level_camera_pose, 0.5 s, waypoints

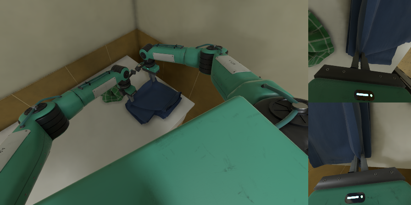R -10 698 631, 13 99 -11, -77 17 61, 8. L -142 698 467, 14 98 -11, 77 -17 -61, 7. Base. Head -29 57. Camera 1575, 0 84 54, 100 0 0
R498675408513599489423517561008 L464674367514598489577483439007 B500500500 E500500

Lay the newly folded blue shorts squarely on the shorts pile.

R494680411519597485424524560006 L461680370519597485576475440005
